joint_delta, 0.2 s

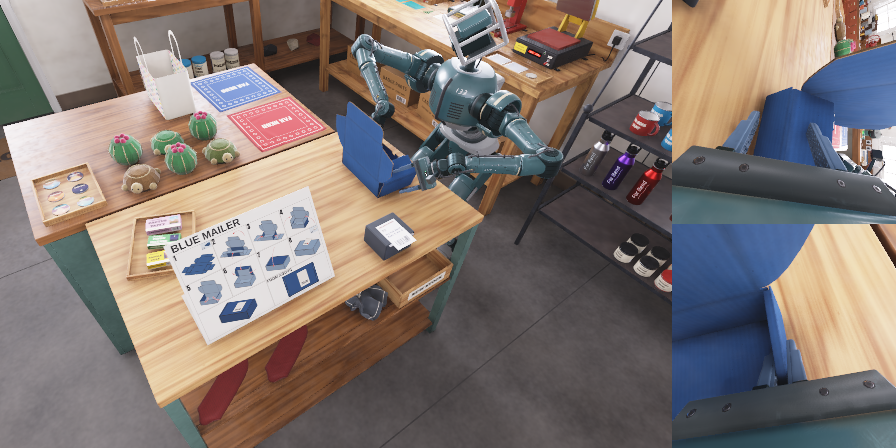R joints 116 21 -121 109 67 -63 99, 525 -70 31, 60 -3 -80, -5 -100 0, 9. L joints 99 70 -103 111 101 -28 48, 534 205 81, 58 -61 -54, -5 -68 73, 66. Torso joints 249. Base. Camera 1426 1004 1054, -42 -55 -72, -82 57 4

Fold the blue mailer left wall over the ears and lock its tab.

R492500493505481505517492 L576417468531295379688499 B500500500
